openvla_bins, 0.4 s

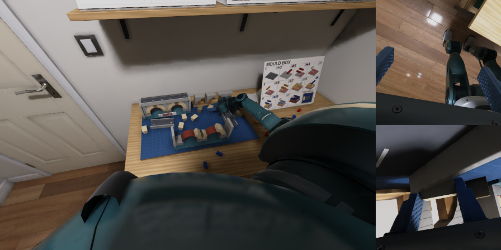R 154 -116 824, -67 7 74, -53 65 -54, 42. L -390 114 186, 0 64 77, 90 -34 28, 110. Base. Head -26 50. Camera 1409, 0 -64 -77

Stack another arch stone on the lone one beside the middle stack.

128 126 124 128 127 127 82 128 128 128 128 128 128 255 128 128 128 128 128
